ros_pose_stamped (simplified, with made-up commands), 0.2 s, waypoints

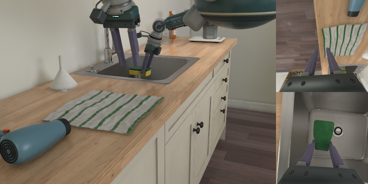R 498 -106 921, 32 9 -94, 27 -96 0, 43. L 105 405 1116, 9 -28 -96, 95 31 -1, 30. Camera -398 922 1280, 64 -69 -33, -74 -67 -3
right_pose: {position: {x: 0.4976, y: -0.1062, z: 0.9213}, orientation: {x: -0.976, y: -0.134, z: -0.168, w: 0.023}}
right_gripper: {position: 0.0430}
left_pose: {position: {x: 0.1048, y: 0.4055, z: 1.1156}, orientation: {x: 0.580, y: 0.800, z: -0.090, w: 0.120}}
left_gripper: {position: 0.0297}

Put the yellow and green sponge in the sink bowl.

right_pose: {position: {x: 0.4980, y: -0.1060, z: 0.9095}, orientation: {x: -0.977, y: -0.129, z: -0.168, w: 0.023}}
right_gripper: {position: 0.0400}
